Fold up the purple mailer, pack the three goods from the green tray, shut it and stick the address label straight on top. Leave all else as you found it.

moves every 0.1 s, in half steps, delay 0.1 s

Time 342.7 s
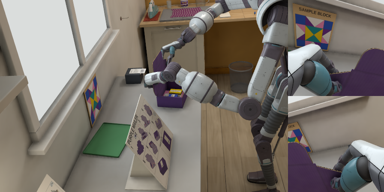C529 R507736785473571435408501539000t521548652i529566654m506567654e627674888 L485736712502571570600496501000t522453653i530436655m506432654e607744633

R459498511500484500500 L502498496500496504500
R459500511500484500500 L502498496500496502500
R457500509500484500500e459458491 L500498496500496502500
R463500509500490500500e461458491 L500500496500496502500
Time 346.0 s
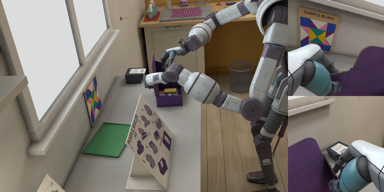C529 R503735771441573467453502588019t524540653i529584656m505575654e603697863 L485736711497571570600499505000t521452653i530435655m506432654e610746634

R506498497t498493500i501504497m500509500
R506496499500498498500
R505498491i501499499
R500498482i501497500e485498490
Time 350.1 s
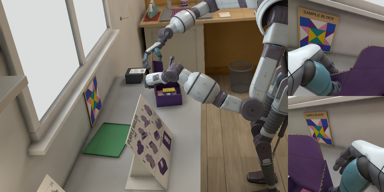C529 R488737781506577437400500491046t521525653i530591655m505591654e604667877 L485736711497571570600499505000t522452653i531435655m506433654e610746634

R504502465494492499500
R500500466496494500500
R496500464496496500500t501500501
R494502466
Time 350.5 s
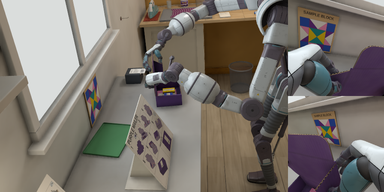C529 R489737773511574433401500484046t520525653i530591655m505591654e602672874 L485736711497571570600499505000t522452653i531435655m506433654e610746634

R490500469
R493500477500500500500
R497500488t502501500
Rt503502500
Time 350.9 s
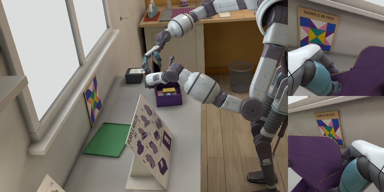C529 R487737767512573433401500483047t520523654i530591655m505591654e598673871 L485736711497571570600499505000t522452653i531435655m506433654e610746634

hold
Rt502503499i500499500
R500500500500502500500t501502499i500496500m500497500
R500500500500504500500i500495500m500496501
R500500500500506500500i500495500m500496500e498484504
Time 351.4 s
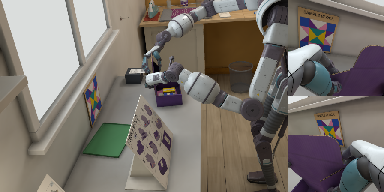C529 R487737767511573433401500483045t521524653i530590655m505590654e598673871 L485736711497571570600499505000t522452653i531435655m506433654e610746634

R500500500500506500500t501500500i500495500m500495500e498482504
R502500502500506500500t501500500i500495500m500495500
R502500502500506500500i500494500m500495500
R502500502500506500500i500494500m500495500
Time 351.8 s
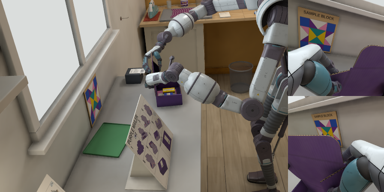C529 R487737767509573432401500487040t521524653i529584655m505584654e598670872 L485736711497571570600499505000t522452653i531435655m506433654e610746634

R500500500500506500500i500494500m500495500
R500500500500506500500i500494500m500495500
R502500500500506500500i500494500m500495500
R502500500500506500500i500494500m500495500
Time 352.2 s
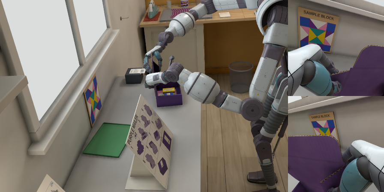C529 R487737768506573432400500492034t521523653i529576655m505578655e598668873 L485736711497571570600499505000t522452653i531435655m506433654e610746634

R502500500500506500500i500494500m500495500
R500500500500506500500i500494500m500495500
R500500500500508500500i500499499m500495500e498490502
Rm500495500
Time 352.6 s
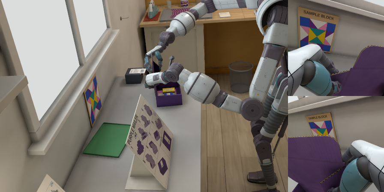C529 R487737768503573432400500496028t520523653i529570655m505572655e599666873 L485736711497571570600499505000t522452653i531435655m506433654e610746634

Rm500494500
Rt501505500i500498500m500499500
Rt501512499i500494499m501498498
Rt502518497i500490497m501497497
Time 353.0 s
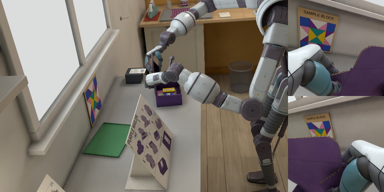C529 R487737768501573432400500498026t521523653i529570654m505568655e598665874 L485736711497571570600499505000t522452653i531435655m506433654e610746634

Rt502519497i500489496m501495497
Rt501513497m500495497
Rt500507499i500491497m500496499
Rt499500500i500495499m500498501
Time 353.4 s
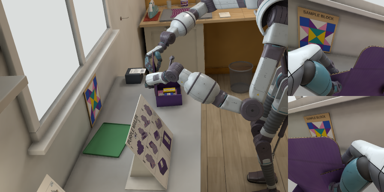C529 R487737768501573432400500499005t523538651i530563653m506564652e598665874 L485736711497571570600499505000t522452653i531435655m506433654e610746634

L502500500500496500500
Rt499500500i499497499m500500501 L508500501500482502500
Rt499503500i499496499m500498500 L518500502500466502500t506487496i498512495m501503498
L523498505500456502500
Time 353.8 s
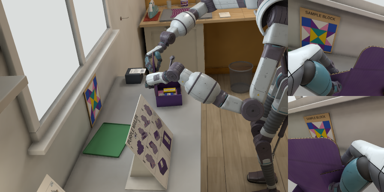C529 R487737768501573432400500499006t522536652i530562653m506563653e598665874 L486736711493571570599500510000t522452653i531435655m506433654e612747635

Ri500496500 L525498507500452502500
Rt499505499i500495499m500498500 L521498508500452502500
Rt500507498i500494498m500497499 L519500510500452502500e544530583
Rt500509498i500493497 L518500514500452500500i500510496m500506498e527516555
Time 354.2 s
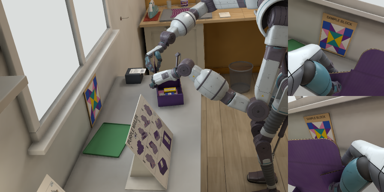C529 R487737768501573432400500499005t521536653i529561654m506562654e599665874 L490736712470571564591501542000t521452653i529435655m506431654e623756650

Ri500494498 L520500518500452500500e510508533
Rt500511498i500493498m500496499 L519500520502454500500e497504525
R502502496t501513497i500491497m500495498 L517500522502456500500e487500524
Rt501514497i499490496 L510498519500470500500e486498518
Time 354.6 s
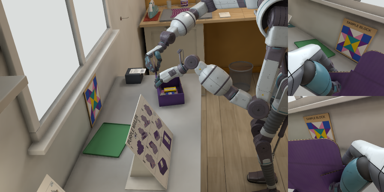C529 R487737768501573432400500499004t520536652i530560654m506561654e599665874 L493736713450570551571501570000t521452653i529435655m506429655e627759658

Rt502515496m501494497 L502498514500488500500e491498511
Le495500507
hold
Lt506491497i500509496m500506497
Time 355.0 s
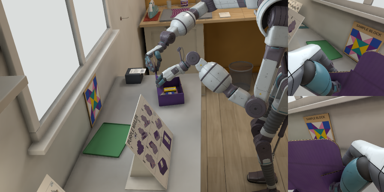C529 R487737769501573432400500499003t520536652i529559654m506560654e599665874 L494736715443570543561501579000t521451653i529434655m506429655e625758660

L503498510t502497499i500504499m500502499e494498497
L505498511502498500500t500501500i500499500m500499500e490496487
L505498511e488494483
L505498511500498500500t500502500i500500499e488494483
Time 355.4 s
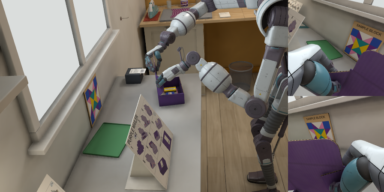C529 R487737769501573432400500499003t520537652i529559654m506560654e599665874 L494736715443570543561501579000t521451652i529433655m506429655e625758658

L505498509500498500500m500501499e493496493
L505498507t500503500i500498500m500499499e498500502
L507498507t501507500i500492500m500496499e501502506
L507498507500498500500t501511500i500486499m500492498e501502508
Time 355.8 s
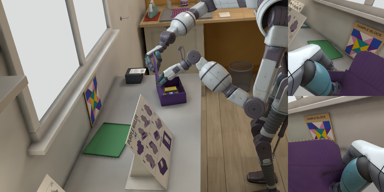C529 R487737768501573432400500498003t520536653i529559654m506560654e599665874 L495736716442570542559501580005t520454652i529432655m506425656e623757657

L507498509t501512501i501483499m500490498
L509498511t500512501i501487500m500487498
L511502511t500507501i501494501m500490499
L511500511t500504500m500494499
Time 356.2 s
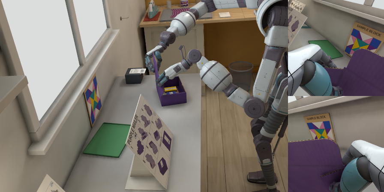C529 R487737768501573432400500498003t520536653i529559654m506561654e599665874 L497735718442570541559501581032t521466653i529415654m506413654e624758658

L511500511i500501500e498500498
L512500513m500502500e490496487
L510500513m500504500e493496491
Ri500492497m500493496 L510498513m500506500e498500502
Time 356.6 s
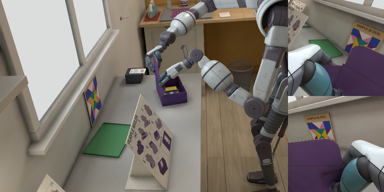C529 R487737768501573432400500498003t520536653i529559654m506561654e599665874 L500736721442570541559501581040t521470653i530413655m506405653e624758658

L508500519m500506500e495498505
L505502526m500507500e486496502
L499500528m500506500e483496506
L497502527m500506499e486498514
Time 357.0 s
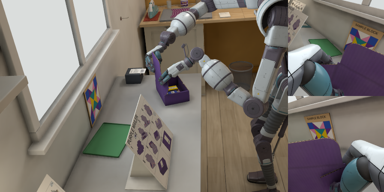C529 R488737768501573432400500498003t519536652i529559654m505561654e599665874 L501735724441570541559501581038t521470653i530414655m506409654e623757658

Rt504515497m502491495 L495500527m500506499e483496512
L493500525e476492505
L494502519e482494500
hold
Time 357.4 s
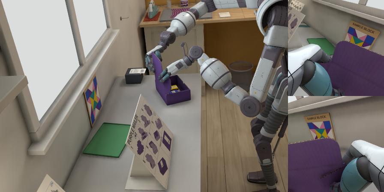C529 R488737768501573432400500498004t519536653i529558653m507562655e599665874 L501735730442570541559501581036t521470653i530414655m506414654e619756659

hold
L502504486500514498500t500499500m500501500
L504504469500526498500m500500501
L505504457502532498500t501496499i500503499m500501500
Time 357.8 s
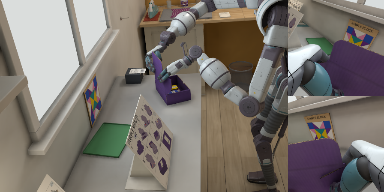C529 R488737768501573432400500498004t519536653i529558653m507562655e599665874 L501735730444570543562501579036t521470653i530414655m506415654e618756656

L507502455502532498500t501490498i500506499m500502499e512476398
Rt505515496i500494497m500490494 L507502457500530498500t501486497i500509498m500504499
L509500459500526500500t500502501i500498501m500500501
L509500461502522500500t499505501i500497501
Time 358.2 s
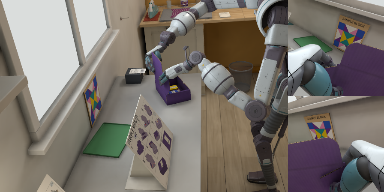C529 R487737768501573432400500498004t519536653i529558654m507562655e599665874 L502736723454571554576500565027t522464652i530418654m506416654e620751637

L511500460502520500500t499508502m500499501
L509498461500520500500
L510500463500518500500
L505502475
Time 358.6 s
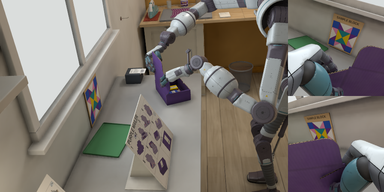C529 R487737768502573432400500498004t520535653i530557653m508561654e598665874 L505736714465571561586500550030t521467653i530416654m506416655e624745621

Rt505517496i500496498m499490494
L500500500
hold
Lt500497500i500501500m500502500
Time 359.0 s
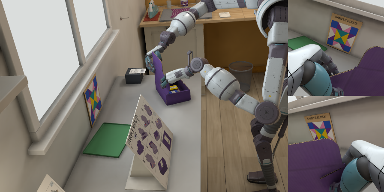C529 R487737768502573432400500498004t519535653i530557653m505561654e598665874 L506736711467571563589500547031t521467653i530416654m506416655e625743616

Lt500494500i500504500m500506500
hold
Lt500495500i500504500m500506500
Lt500496500i500504500m500506500
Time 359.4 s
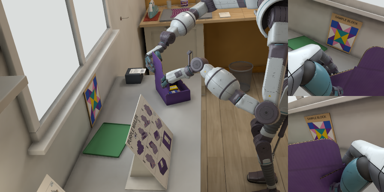C529 R487737768501573432400500498004t519535653i530557653m505561654e598665874 L506736711467571563588500547022t521463653i530419654m506421655e625743616

Lt500496500i500504500m500506500
Lt500496500i500504500m500506500
Lt500496500i500504500m500506500
Rt507517496i499497499 Lt500496500i500504500m500506500
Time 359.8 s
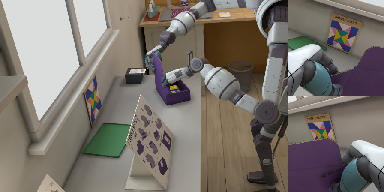C529 R487737768501573432400500498004t519535653i530557653m505561654e598665874 L506736711467571563588500547013t521459653i530423654m506427655e625743616

Lt500496500i500505500m500500499
Lt500496500i500505500m500499499
Lt500496500i500505500
Lt500495500i500503500
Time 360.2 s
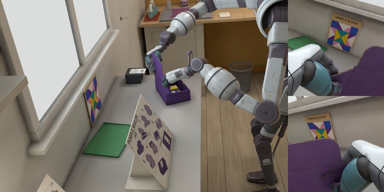C529 R487737768501573432400500498004t520536653i529558653m504561654e598665874 L506736711467571563588500547003t522453653i530429655m506430654e625743616

Lt500498499i500502499m500501500
Lt501492497i500506497m500503499
Lt501487495i500510496m500505498
Lt501486495i500511496
L500500500t501486495m500505498
Li499511496
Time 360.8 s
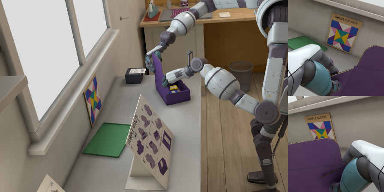C529 R487737768501573432400500498004t520536653i529558653m504561654e598665874 L506736711467571563588499547000t522450653i530431654m506432654e625743616

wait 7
L498500498500502500500
L483502494500512500500e482476470
L467502490498524502500
L456502487498528502500
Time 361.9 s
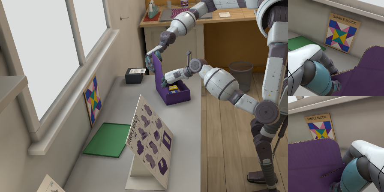C529 R488737768501573432400500498004t520536653i529559654m504561654e598665874 L504736710471571564591500542000t521450653i529432654m505432654e624741614

L454504485500526502500
Rt505515497i500493498 L452502490500524502500
L455502491500522500500
L455502493500520500500
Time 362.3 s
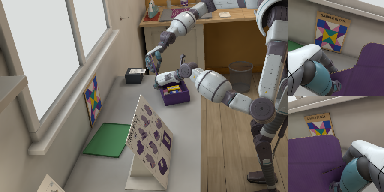C529 R487737768501573432400500498003t522537653i530561654m505560654e598665874 L495736708482571568597501524000t522450653i529431654m505432654e616731605

L453502496502520500500
Rt502511497m502493496 L453502498500520500500
Rt501508498i499492497m502495497 L457500497500518502500
Rt500509498 L474500499500512502500
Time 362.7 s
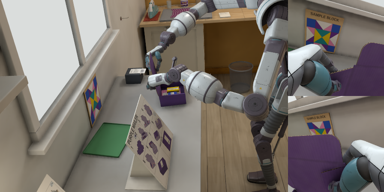C529 R487737768501573432400500498003t523537653i530562654m506558653e598665874 L486736707493571570600501509000t522450653i529431654m505432654e606724602

L490502499
Rm500497498 L498502498
hold
Rt500511497 L500502500500496498500
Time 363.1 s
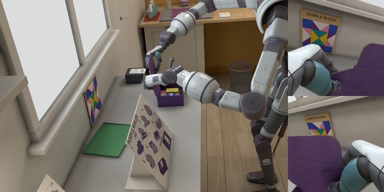C529 R487737768501573432400500499003t523536653i529561654m506558652e598665874 L484736707495571571600502505000t522450653i529431654m505432654e603721602

Rt499513497i500492497m500496498 L506502501499482494500
Rt499511497m500497498 L512500503497466488500
Rt499510497i500493497 L517500504494456487500e511540539
L517500506494454487500e506542548
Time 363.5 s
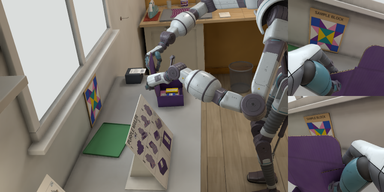C529 R487737768501573432400500499003t523536653i530561654m506558653e598665874 L486736707488572568598496522000t521450653i529432654m505431654e604725604

L517498508495454489500e503542556
Rt499512497i499492497m501496498 L519498510495452491500i500508497m501507497e497542563
Rt499514497i499491497 L522498513495452495500
Rt499512497i500492497 L526498519494452497500
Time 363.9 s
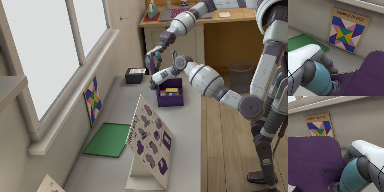C529 R487737768501573432400500499003t522536653i529561654m506558652e599665873 L489735708472575559584490553000t521450653i529433654m506430655e606734615

Rt499511497i500493497m500497498 L527496525494452499500
Rt499510497i500494498 L526496529494452501500
Rt499513496 L522496536492452501500e475530596
Rt500516496i500495498m500497499 L519496542492454499500e468522601
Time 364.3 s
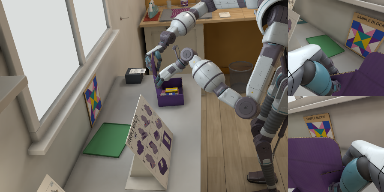C529 R487737768501573432400500499003t521535653i530559654m506557652e599665874 L494735712454578543561493579000t520450652i530432654m506429655e605743632

Rt500517496i500493497 L513496545494460499500e468516601
Rm500496498 L507498545496466500500e471508592
Ri499493497 L501500544496472500500t501487495i500511496
L499500540496478500500
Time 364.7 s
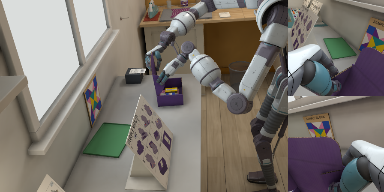C529 R487737769501573432400500499002t521535653i530559654m506557652e599665874 L496735719444579525537496593000t522450653i529429655m506433654e600746651

L500500530498488498500
L500498518m500502498
hold
hold
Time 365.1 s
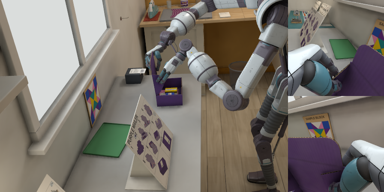C529 R487737769501573432400500499002t521535653i529558653m506557652e599665874 L496735722442579519528498596000t523449652i530426656m506433653e597746660

L503498512502504502500t499494498i500508498m500501500
L504498514502506502500t500501500i500501500m500500501
L506498515502506502500i500500499
L506498513500506502500i500501499m500500499
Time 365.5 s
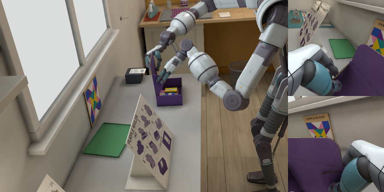C529 R487737769501573432400500499002t521535653i529558653m506557652e599665874 L496735723442579520529498596003t524450653i530422657m506432654e597747660

L505500511500506504500t499501500m500500499
L505500509502506504500i500504499m500499499
L505498509502506504500t499505500i500502499m500495500
Rt500517495i500495498m501498499 L505498509t498512500i500501498m500490500
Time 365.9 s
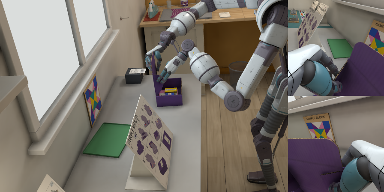C529 R487737768501573432400500499002t521534653i529558653m506557652e599665874 L497735725441577521531498595008t524452653i530417657m506430654e598747660

L505498511500506502500t498517500i500499497m500488501
L505498511500506504500t498515500i501497496m500488501
L505498509t499509500i501498497
L503498510502504504500t500503500
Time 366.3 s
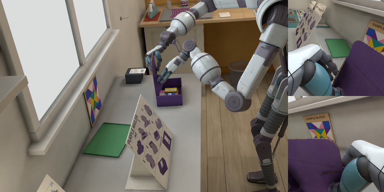C529 R487737768501573432400500499003t521535653i530558653m507557652e599665874 L498735726440577523534498594031t521467653i529412654m506418654e599748659

L500498514m500498500e498498500
L496500519e491496507
L495500523i500505500
L497500525i500507500
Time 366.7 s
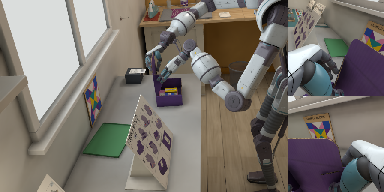C529 R487737768501573432400500499002t521535653i530558653m507557652e599665874 L498734729439575524535498594039t521470653i530408653m506414655e599748659

L496500517
L497500506i500507500
hold
hold
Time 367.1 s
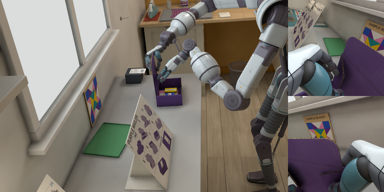C529 R487737768501573432400500499003t521535653i530558653m507557652e599665874 L498735732439575524535498594036t521470653i530413654m506414655e598748662

L511502489500520502500t500505500i500496500m500495500
L525502475502538504500i501494501
Rt499518495m499498499 L534500462503542506500i501493501e546494378
L533498456503536506500i501495501
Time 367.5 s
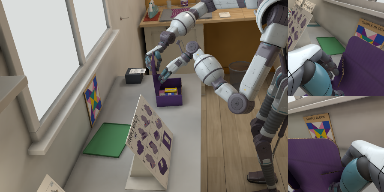C529 R487737768501573432400500499003t521535653i530558653m507557652e599665874 L501735729443574535550498586044t521474653i530410654m506409655e602748653

L530494448502522504500i500496500
L529494442502510500500
L521492439500508500500i499500500e531482424
L508494437498514498500i500502500e522468415
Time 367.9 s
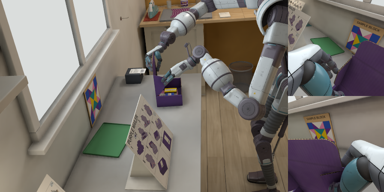C529 R487737768501573432400500499003t521535653i530558653m506557652e599665873 L508733718447573544562498578047t521475653i530406655m506409655e611746633

L478498438495530495500i500503500e508446396
L451500441493546493500e492422384
L437500443493554493500e482406383
L435500445493554493500e475402396
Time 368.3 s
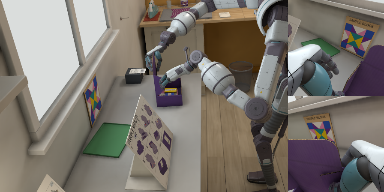C529 R487737768501573432400500499003t521535653i530558653m506557652e599665873 L503733706462576552579499561046t521475653i530408655m506409655e612735612

L439502461493554495500
L443504481496552497500
L452506506498546498500
L460506523500540498500
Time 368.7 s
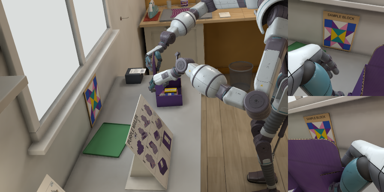C529 R487737768501573432400500499003t521535653i530558653m506557652e599665874 L491734699486580558596498527046t521475653i530409655m506409655e606717595

L466510532500538498500
L470508532502534500500
L480506521502520502500
hold
